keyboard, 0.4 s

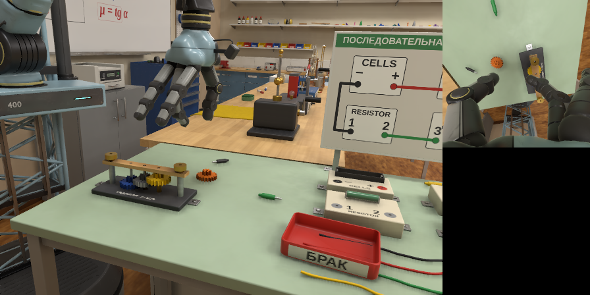R -55 144 714, -1 100 1, -60 0 -80, 55, tips 0 -48 176, 30 125 157, 0 31 178, -30 125 157. Camera 1148, 1 29 96, 100 -3 0

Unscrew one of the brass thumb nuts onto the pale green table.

> a16 f18 s35 e44 x21 thumb 0 10 0 index 0 -1 1 middle 0 -6 -1 ring 0 -1 1
